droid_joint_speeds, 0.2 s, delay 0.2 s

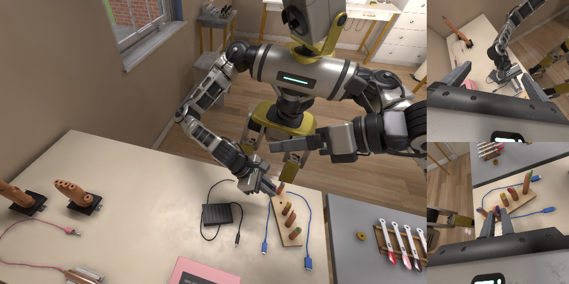R joints 46 25 -56 104 -94 70 -37, 371 59 912, -17 75 -64, 98 17 -7, 14. L joints 76 39 -43 106 112 -82 124, 403 48 1161, -2 -78 -62, -82 37 -44, 110. Torso joints 398. Base. Camera 725 33 1471, -59 -31 -74, -47 88 1

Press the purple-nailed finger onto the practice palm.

[-0.20, 0.62, 0.35, 0.28, -0.10, -0.27, 0.46, 1.00, 0.00, 0.00, 0.00, 0.00, 0.00, 0.00, 0.00, 0.00, 0.000, 0.000, 0.000, 0.00]
